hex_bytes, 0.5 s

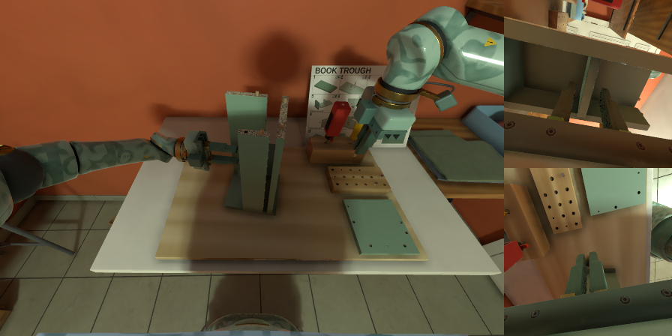R 253 310 323, -1 100 1, 0 1 -100, 6. L -51 377 363, 99 -1 -15, -1 -100 -1, 35. Base. Head 0 50. Camera 556, 0 77 64, 100 0 0

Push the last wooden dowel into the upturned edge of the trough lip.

3A28D948F800800800FFF800800800800800800AF4800800800800800
